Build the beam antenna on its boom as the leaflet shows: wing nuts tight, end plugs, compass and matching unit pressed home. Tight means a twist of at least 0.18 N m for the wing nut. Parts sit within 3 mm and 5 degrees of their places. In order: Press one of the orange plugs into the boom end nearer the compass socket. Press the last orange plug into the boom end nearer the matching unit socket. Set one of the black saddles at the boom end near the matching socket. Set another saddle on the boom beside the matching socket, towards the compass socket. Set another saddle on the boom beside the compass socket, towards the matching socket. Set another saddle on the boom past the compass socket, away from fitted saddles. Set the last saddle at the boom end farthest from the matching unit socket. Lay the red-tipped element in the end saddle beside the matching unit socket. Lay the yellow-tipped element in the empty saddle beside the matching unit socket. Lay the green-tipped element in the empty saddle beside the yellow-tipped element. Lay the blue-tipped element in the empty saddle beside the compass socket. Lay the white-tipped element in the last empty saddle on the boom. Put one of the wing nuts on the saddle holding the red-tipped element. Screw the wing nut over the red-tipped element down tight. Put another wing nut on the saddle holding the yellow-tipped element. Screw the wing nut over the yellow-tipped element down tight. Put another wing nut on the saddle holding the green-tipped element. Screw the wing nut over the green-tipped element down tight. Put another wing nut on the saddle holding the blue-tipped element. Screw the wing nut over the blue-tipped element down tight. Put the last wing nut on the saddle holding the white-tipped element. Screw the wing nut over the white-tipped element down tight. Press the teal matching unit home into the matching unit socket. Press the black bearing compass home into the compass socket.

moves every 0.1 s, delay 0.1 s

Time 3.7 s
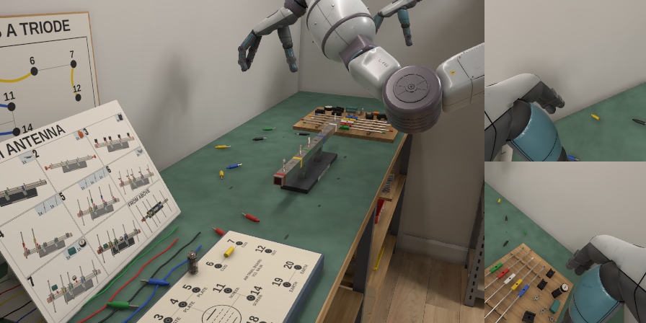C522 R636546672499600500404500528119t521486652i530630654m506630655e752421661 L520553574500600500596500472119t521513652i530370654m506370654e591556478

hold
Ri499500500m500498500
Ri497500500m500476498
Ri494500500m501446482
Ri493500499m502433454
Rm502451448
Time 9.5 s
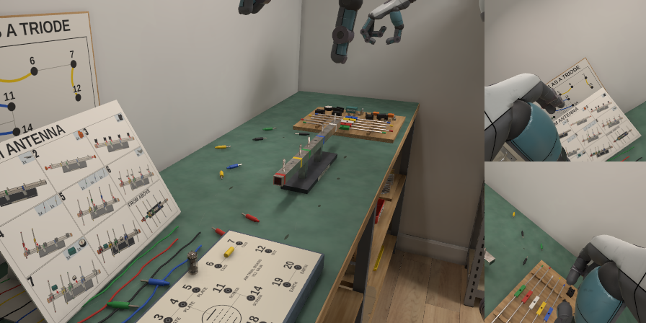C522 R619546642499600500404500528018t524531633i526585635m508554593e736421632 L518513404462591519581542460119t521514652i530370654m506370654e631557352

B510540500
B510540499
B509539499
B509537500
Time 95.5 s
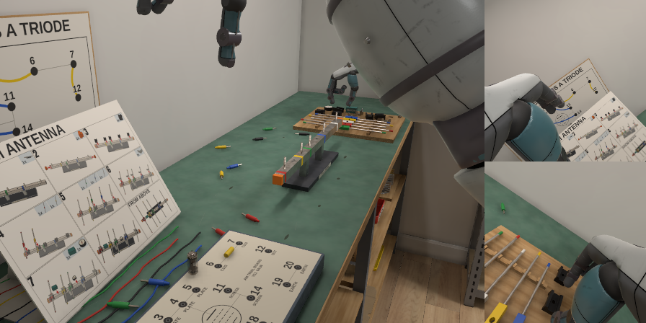C522 R598605682497600501410496542027t522525653i522590654m509554593e719510623 L484513400466591525573542446119t521514652i530370654m506370654e583557328

R495516502
R495519503501501500500
R496519501
R498518500
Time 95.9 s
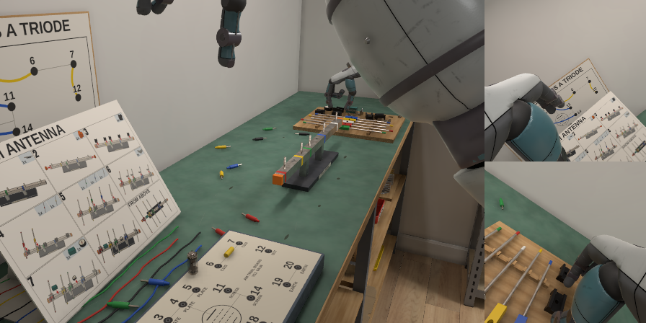C522 R596611683497600502410496544027t522525653i522590654m509554593e715512623 L483513400466591525573542446119t521514652i530370654m506370654e583557328

R500512501
R501508500
R500504500
hold
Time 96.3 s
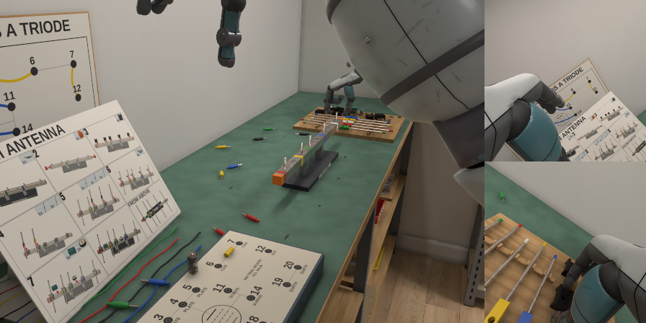C522 R596617683497600502410496544027t522525653i522590654m509554593e713515623 L483513400466591525573542446119t521514652i530370654m506370654e583557328

hold
hold
Rt500503500i500497500
Rt500504500i500496500
Rt500504500i500496500
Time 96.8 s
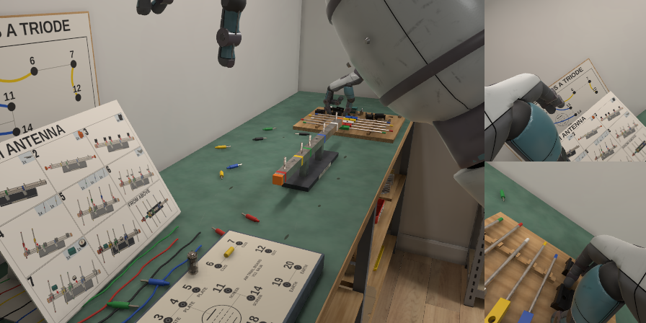C522 R595617683497600502410496544025t522526653i522589655m509554593e713515623 L483513400466591525573542446119t521514652i530370654m506370654e583557328

Rt500504500i501496500
Rt500504500i501496500
Ri500496500
Rt499500500i500499500
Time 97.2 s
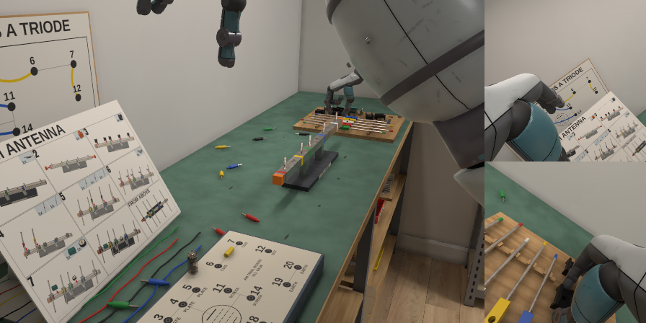C522 R595617683497600502410496544019t522530653i523585655m509554593e713515623 L483513400466591525573542446119t521514652i530370654m506370654e583557328

Rt500506499i500494499m500500498
Rt501514497i502486497m500499496
Rt502521494i503480494
R500498500t502520495m500500496
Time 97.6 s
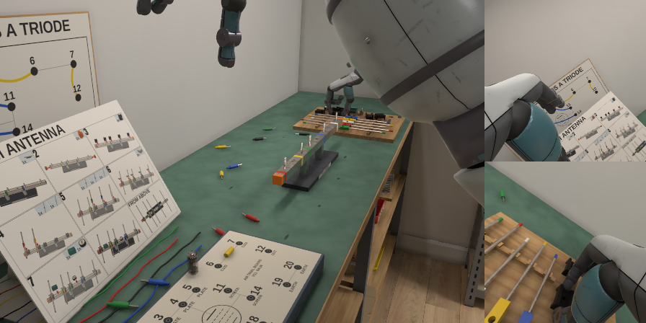C522 R595617683497600502410496544016t522531653i523583655m509554590e713515623 L483513400466591525573542446119t521514652i530370654m506370654e583557328

R500494500t502521494i503480494m500500496
R499486499t502521495m500500496
R498479497m500500496
R494474490m500500496
